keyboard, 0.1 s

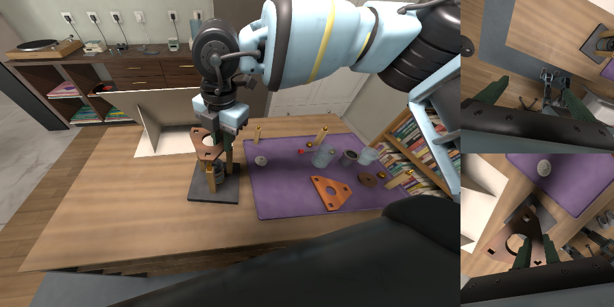R -21 286 275, 0 100 0, 83 0 -56, 24. L -343 119 45, 0 100 0, 97 0 26, 110. Base. Camera 502, 0 76 65, 100 0 0

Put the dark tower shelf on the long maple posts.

R> f5 x24
